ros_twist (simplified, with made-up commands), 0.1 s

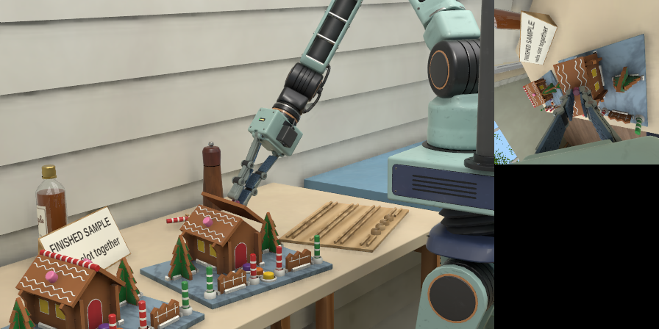R 431 178 148, 14 63 -76, -16 -75 -65, 15. Base. Camera -553 1362 549, 62 -76 -22, -78 -63 -3

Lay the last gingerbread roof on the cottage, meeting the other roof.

twist: {linear: {x: 0.000, y: 0.000, z: -0.012}, angular: {x: 0.00, y: 0.00, z: 0.00}}
gripper: {position: 0.012}
cmd_vel: {linear: {x: 0.000, y: 0.000}, angular: {z: 0.00}}
